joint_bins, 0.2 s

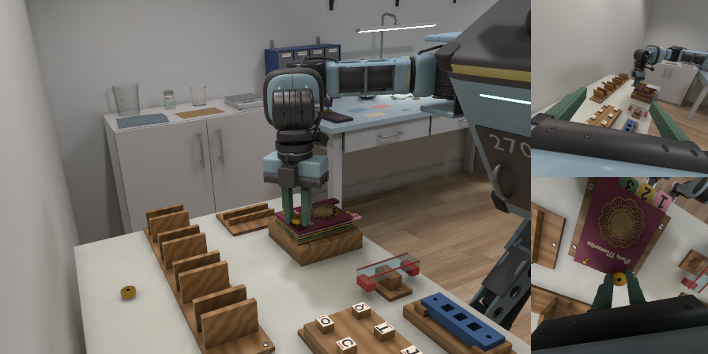R joints 121 35 -90 97 -90 89 -157, 534 -163 83, -1 0 -100, -63 77 1, 23. L joints 8 72 39 127 -41 45 -60, 433 292 285, 47 -87 -13, -88 -45 -17, 110. Torso joints 344. Base. Camera 890 516 451, -37 -86 -35, -91 42 -6

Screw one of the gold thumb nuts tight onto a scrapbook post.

127 128 128 128 127 127 128 0 128 128 128 128 128 128 128 255 128 128 128 128
